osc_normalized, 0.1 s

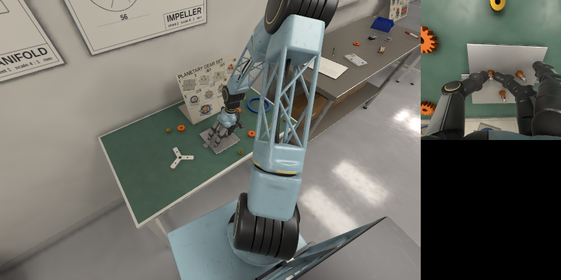R 580 -211 36, -1 5 -100, -15 99 5, 8, tips 0 -17 175, 30 95 176, 0 15 178, -30 95 176. Camera 7 171 868, 55 -27 -79, -44 -90 0

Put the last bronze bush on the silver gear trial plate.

[0.000, 0.000, 0.000, 0.000, 0.000, 0.000, 0.87, 0.000, -0.006, 0.000, 0.000, 0.000, 0.000, 0.000, 0.007, 0.000, 0.000, 0.000, 0.000]
